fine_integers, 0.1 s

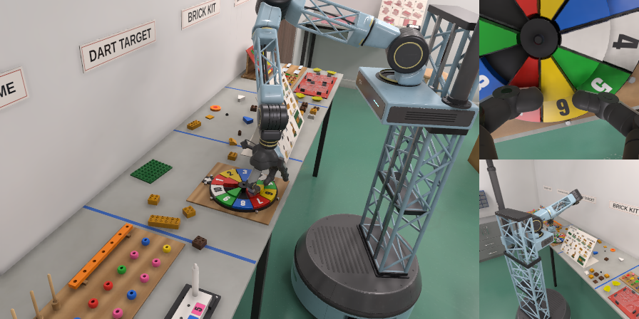R 547 272 33, 2 -4 -100, -63 -77 2, 31, tips 0 -29 158, 30 105 171, 0 25 160, -30 106 171. Base. Camera 674 1365 826, -3 -85 -53, -100 0 6
54688,27237,3343,29286,-10475,508,3076,0,-2949,15771,3034,10549,17056,0,2458,16025,-3034,10623,17081,0,0,0

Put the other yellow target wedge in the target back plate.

54682,27224,3172,29288,-10481,516,1608,0,-2734,15681,3034,10557,17048,0,1969,15828,-3034,10588,17102,4,0,1
